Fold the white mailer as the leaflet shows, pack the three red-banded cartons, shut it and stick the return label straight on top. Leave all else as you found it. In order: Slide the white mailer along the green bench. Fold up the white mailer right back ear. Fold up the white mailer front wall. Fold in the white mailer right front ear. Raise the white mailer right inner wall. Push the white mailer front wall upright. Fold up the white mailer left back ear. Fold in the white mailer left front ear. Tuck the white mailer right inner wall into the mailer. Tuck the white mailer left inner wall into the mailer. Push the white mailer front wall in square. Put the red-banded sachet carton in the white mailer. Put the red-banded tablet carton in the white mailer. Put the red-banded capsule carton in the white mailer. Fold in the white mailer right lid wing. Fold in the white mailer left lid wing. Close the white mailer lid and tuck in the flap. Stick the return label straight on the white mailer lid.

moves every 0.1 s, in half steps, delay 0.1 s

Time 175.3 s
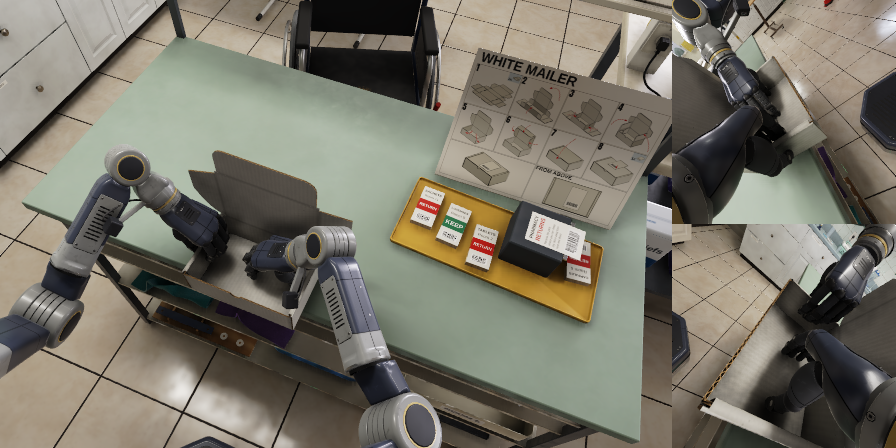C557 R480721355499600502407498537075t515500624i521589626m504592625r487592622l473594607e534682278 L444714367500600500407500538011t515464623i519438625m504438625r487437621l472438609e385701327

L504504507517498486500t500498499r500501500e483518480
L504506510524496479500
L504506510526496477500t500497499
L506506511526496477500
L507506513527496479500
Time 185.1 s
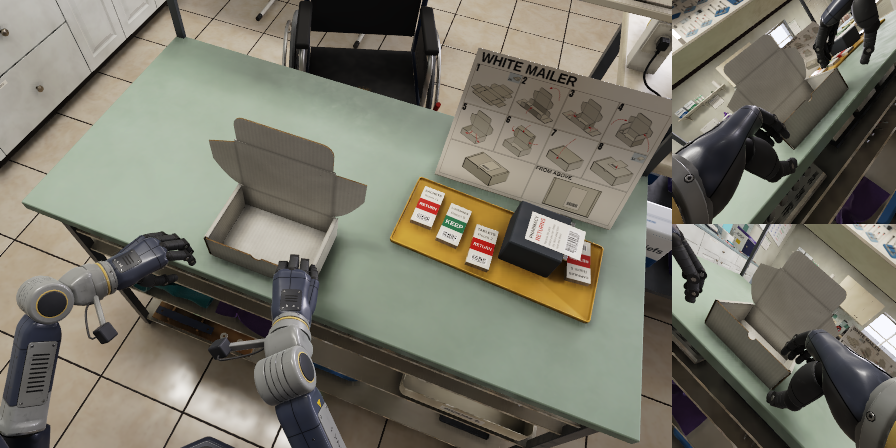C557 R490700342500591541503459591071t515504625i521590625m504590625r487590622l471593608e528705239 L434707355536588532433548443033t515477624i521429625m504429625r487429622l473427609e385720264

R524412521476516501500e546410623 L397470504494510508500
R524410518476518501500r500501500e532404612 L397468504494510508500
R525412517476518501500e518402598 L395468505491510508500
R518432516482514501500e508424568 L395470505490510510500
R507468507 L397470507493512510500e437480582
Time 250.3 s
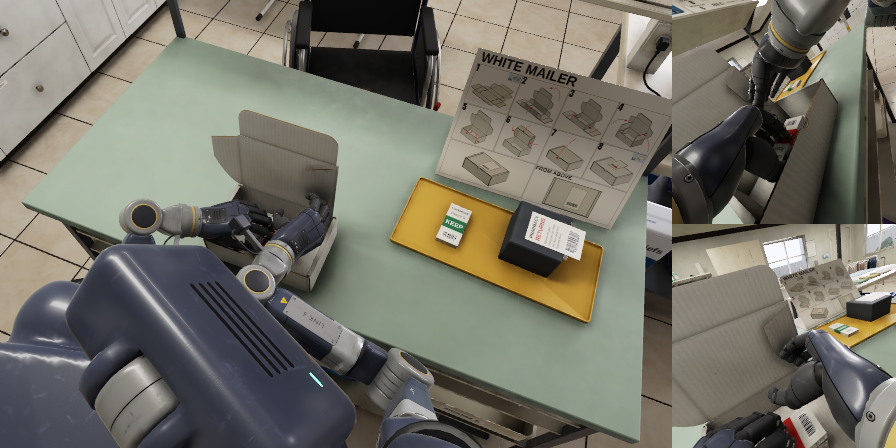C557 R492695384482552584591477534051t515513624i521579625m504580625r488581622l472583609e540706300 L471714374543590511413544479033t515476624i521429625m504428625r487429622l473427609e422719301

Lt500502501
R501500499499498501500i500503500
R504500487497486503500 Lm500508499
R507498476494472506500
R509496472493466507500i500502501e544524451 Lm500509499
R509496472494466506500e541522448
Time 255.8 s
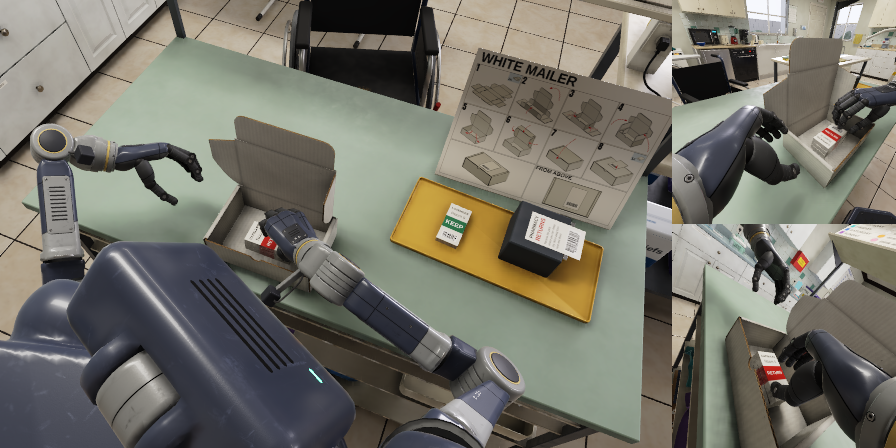C557 R481706369476591534448459575033t515523624i521571625m504571625r488572622l473574609e573695297 L435692393560573466436519426052t515486625i521420625m504420625r487419622l473417609e394700326

R503544503501500501500e499514482 L481504541472484494500
R501526499 L481504541472486494500
L484506541472486494500
L487504532479488496500
Rt499500501
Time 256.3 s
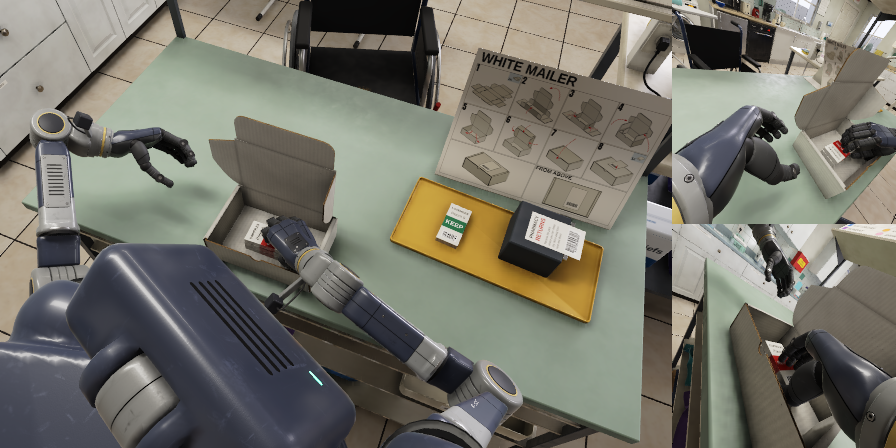C557 R481714370476590536449457574034t516523624i521571625m504572625r488572622l473574609e573698293 L430694405569558457447500415052t515486625i521420626m504420625r487419622l473417609e392693334

Rm500498501
L503498497
Rt499500500
R501510499
R501514499
R501516499
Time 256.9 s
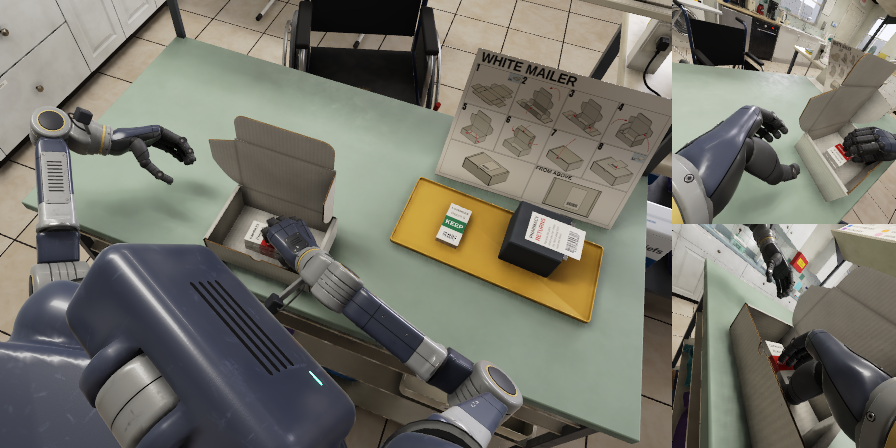C557 R481714370475590536449456574034t515523625i521571625m504572625r488572622l473574609e573699293 L430694406570557457448499414052t515486625i521420626m504420625r487419622l473417609e392692335

Rm501497500
R501516499m501496501
Rt499500499
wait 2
Rm500495501
L517496509e500494506
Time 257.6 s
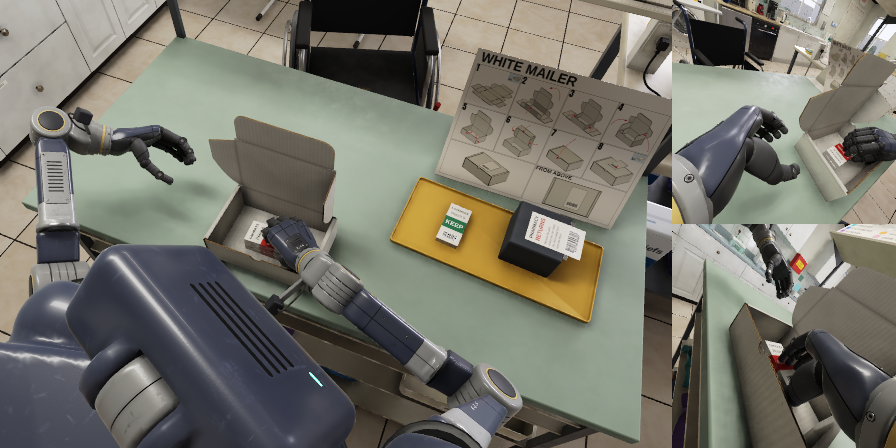C557 R482714370475590537449455574035t515522624i521571625m504573625r488572622l473574609e573699292 L430694406570557457448499414052t515486625i521420626m504420625r487419622l473417609e392692335

R500518497t498501500 L547492524503498500500e510494516
L566494519503496500500e518508510
Rm500495500 L569502490
R501520499 L547504459500496500500
Rm500494500 L513502436500490500500
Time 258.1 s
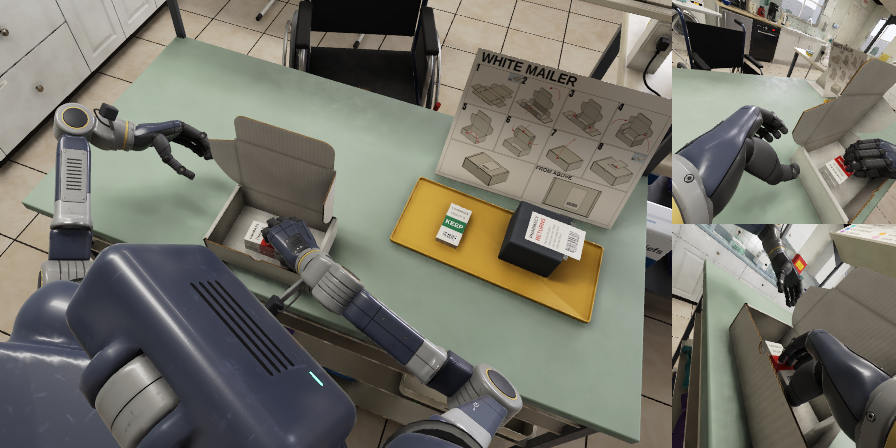C557 R482714370475589537449455573034t515522624i521571625m504572626r488572622l473574609e573699292 L442693408571558459449500414052t515486625i521420626m504420625r487419622l473417609e395694336

L500498426501484499500
Rt499501500 L512498429503480497500
L526500441504476499500
Rm501493500 L534502455506472497500i501504500
L536502465507468496500i501505500
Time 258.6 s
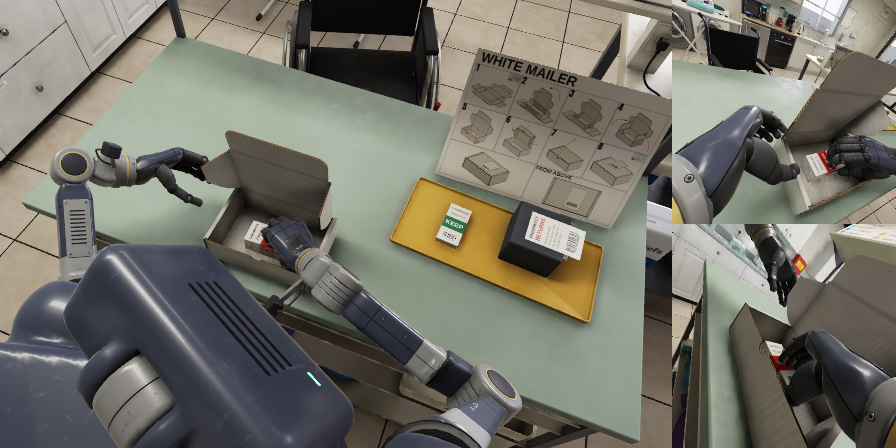C557 R481714370475589537449455573034t514522624i521571625m504572625r488572622l473574609e573699292 L446693392577558473466502406053t515486625i520417625m504420625r487419622l473417609e401709317

L537502472508468497500
Rt500501500 L540502478510470499500i501505500
L543502480508470497500
L544502485507468499500i501505499
Rm500492500 L545504492508468500500
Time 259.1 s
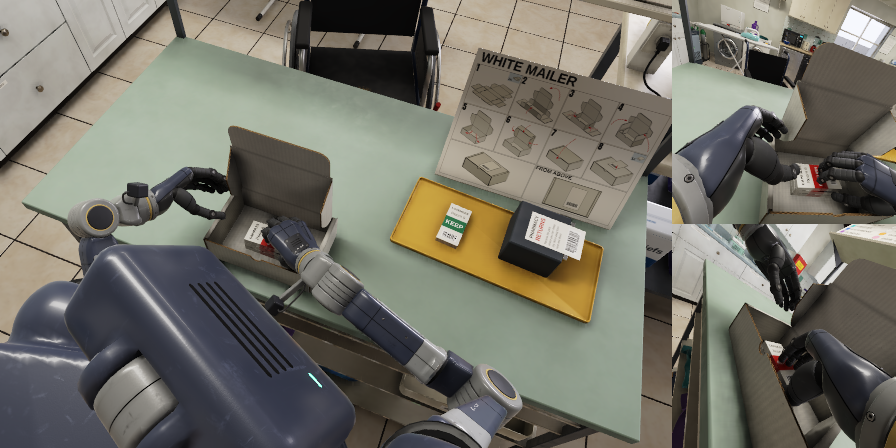C557 R481714370475589537449455573034t515522624i521571625m504572625r488572622l473574609e573699292 L456694386583556504497511401052t515487625i521420626m504420625r487419622l473417609e422719300

L545504497508468500500i501502500
Rt499501500 L544506502508468500500
L542506506508468500500i501499501e589484437
Rm501491500 L541508510508468500500e581478437
L538506516507470501500i500498500e557478449
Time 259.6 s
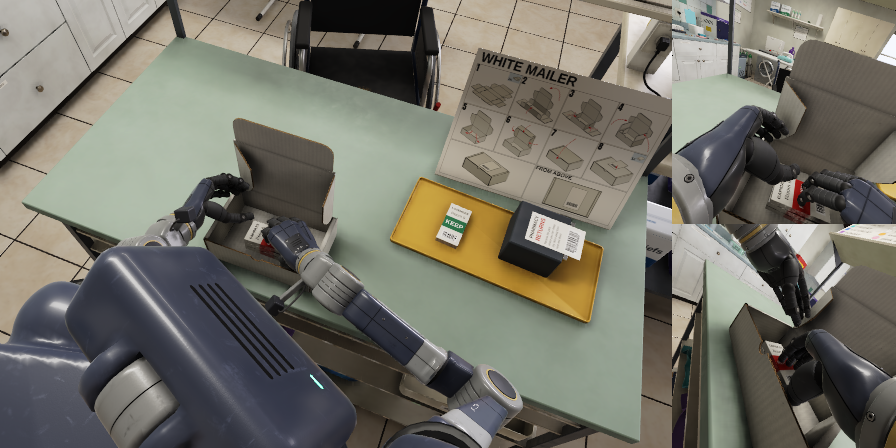C557 R482714370475589537449455573034t515523624i521571625m504572626r488572622l473574609e573699292 L467694387577554534529518406050t515487625i522423625m504420625r487419622l473417609e447719284

L535506524506476503500e530486473
Rm500490499 L525504523506484503500i500498500e514494492
L511504511i500497500
Rm500490498
Li500497500
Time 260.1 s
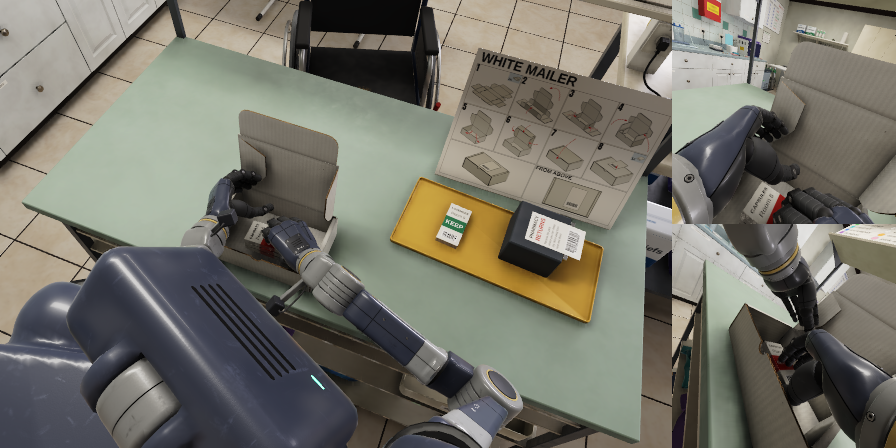C557 R482714370475589537449455573034t515523624i521571625m504572626r488572622l473574609e573699292 L473695392568553551546524414051t515487625i521422625m504420625r487419622l473417609e456716277

Rm500490498
Li500497500
Rm501489498 L494502497497508500500
Rm501489498 L483500491493522499500
L475496486492532500500
L472496483492536500500
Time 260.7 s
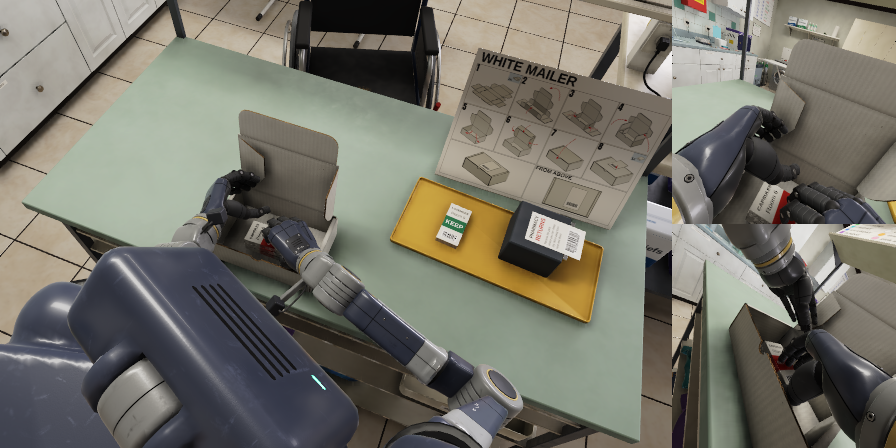C557 R482714370474589537449455573034t515523624i521571625m504572626r488572622l473574609e573699292 L471695390573554542536521409052t515487625i521419625m504420625r487419622l473417609e452718280

L472496486492536500500
R500520497m500489498 L469496489490536501500i500499501
Rt499502500 L463496491490536501500
L460496494489536500500
L453496496490536501500
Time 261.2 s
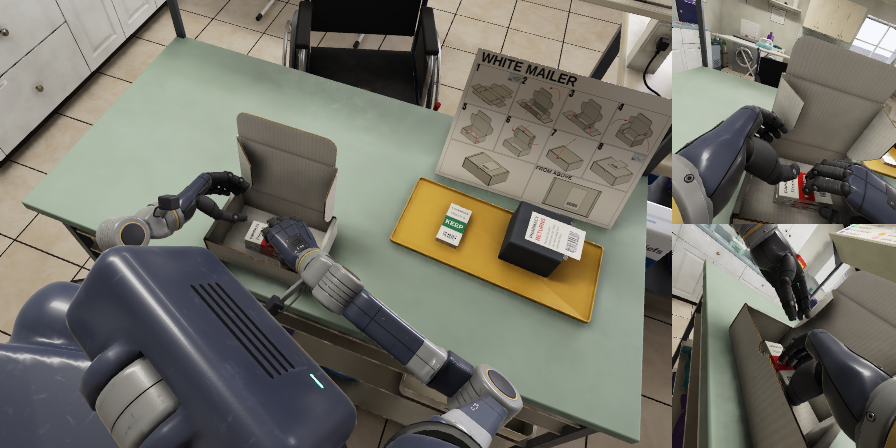C557 R482714370475589537449455573034t515522625i521571625m504572625r488572622l473574609e573699292 L463694386582557510503512401053t515487625i521418626m504420625r487419622l473417609e430721295

Rm500488498 L445496493492536500500i500501500
L435490480493532501500e424474531
L427486460493526501500e441478511
L441488457496516501500i500501499
Rm501489498 L475492477499508501500
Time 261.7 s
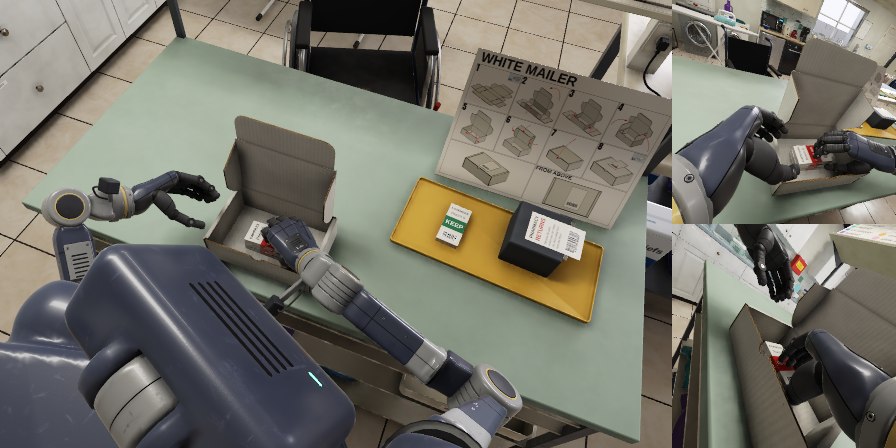C557 R481714370475589537449455573034t515523625i521571625m503571625r488572622l473574609e573699292 L446692378580557482475505403052t515487625i521419626m504420625r487419622l473417609e409715304

L497498494
hold
hold
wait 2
Rm501488498 L503500500
hold
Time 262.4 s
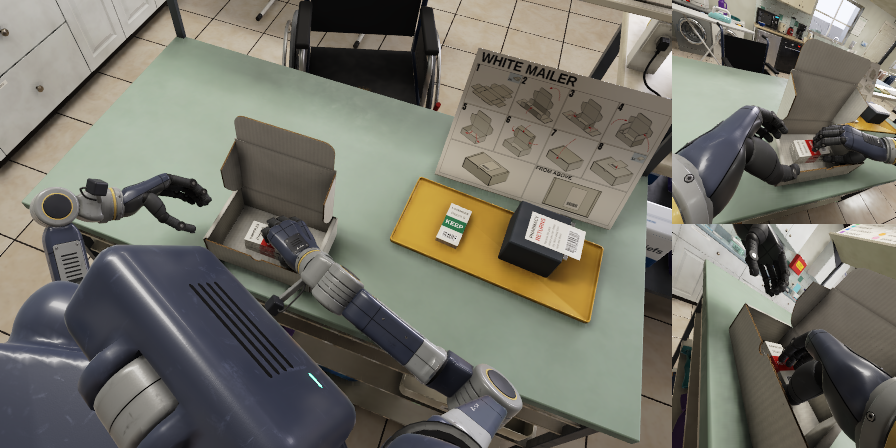C557 R481714370475589537449455573034t515523625i521571625m504571625r488572622l473574609e573699292 L444692377579558480473504404052t515487625i521420625m504420625r487419622l473417609e407714304

Rt499502499 L503500500
hold
hold
R500482494 L497504517501508507500t500504499i500496500m500496500r500496500l500496500
R500442492 L493508535504518513500t500513499i500487500m500488500r500488500l500491499
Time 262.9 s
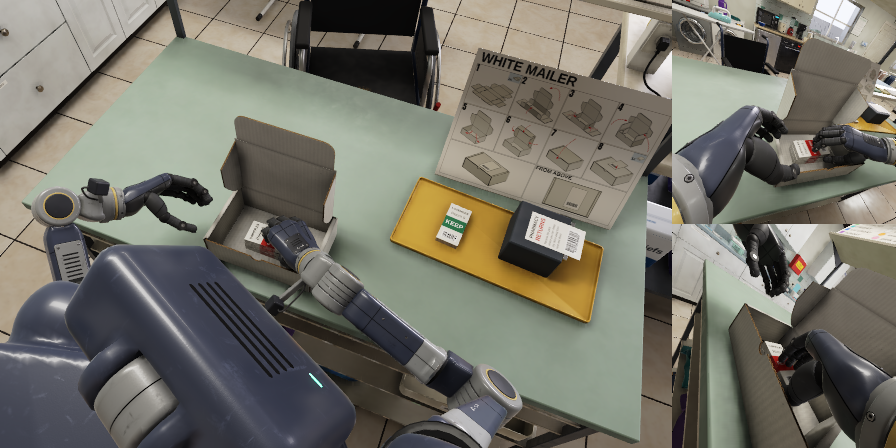C557 R482713370475590537449456574033t515523624i521571625m504570625r488572622l473574609e573699292 L444692377579558480472504404052t515487625i521420625m504420625r487419622l473417609e407714304

R496414493t500500501m500498499 L491506542504522516500t500520500i500480500m500480500r500480500l500486496
R494410489499502499500i500499500m500507501r500499500l500499500e504452550 L491506540504522516500t500521499i500482500m500479500r500479499l500486495
R492416483496514499500t501500500m499509502e484458555 L493506538504522516500l500490496
R487424479493528499500l500499500e460464562 L496506538504522516500i500495499l500495497
R485428479492536500500e445460569 L494506540504520516500l500497498
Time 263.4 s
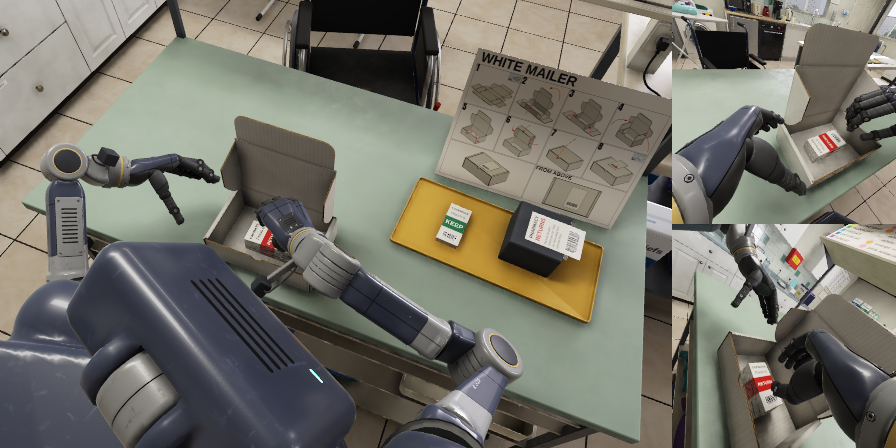C557 R480692368479592534454460579030t515524624i521570625m504568625r488571622l473573609e572690304 L441695389563570466452501412096t515511623i521396625m504394625r487394621l472398603e396705318

R485428482492538500500m500501500e436450572 L496506541506520517500
R485430482492538497500e432442570 L498506541506522517500
R486430480492536497500 L501506538504522516500
R487428487493536499500 L508508531504520516500
R487430501493536499500 L518510524506520517500
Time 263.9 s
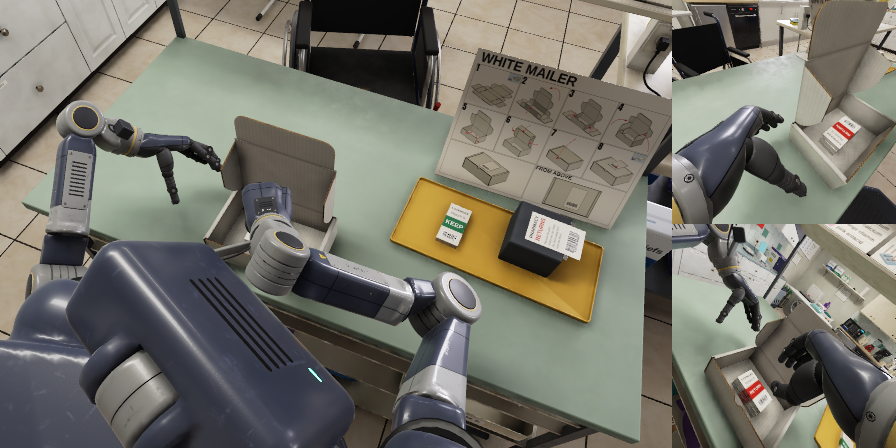C557 R476673363492594532484467593031t515524624i521570625m504570625r488571622l473573609e554676322 L440697400544579457435496425096t515512623i521394624m504394625r487393621l473399604e391692334

R490434530492536497500 L530514519506522517500
R493440561493532499500 L538518513504522516500
R498452583494526500500e462440515 L545520503504518516500
R502462596496520499500e470448510 L551520495504516513500
R504464600497518500500e467450507 L550518485503512508500
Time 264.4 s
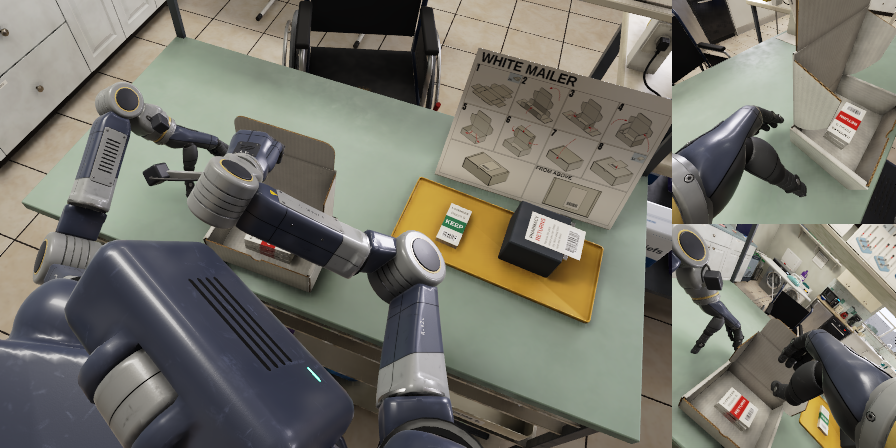C557 R474657378502597526512474596031t515524624i521570625m504570625r488571622l473573609e537658330 L449703404523586454422487438096t515512623i521394624m504394625r487393621l473399604e396685344

R504468598497518500500 L543516475503508506500
R504488583499514499500 L528510469501504504500
R503512562501510499500 L516506470e496512487
R506534537503506500500 L507502479
R507546516
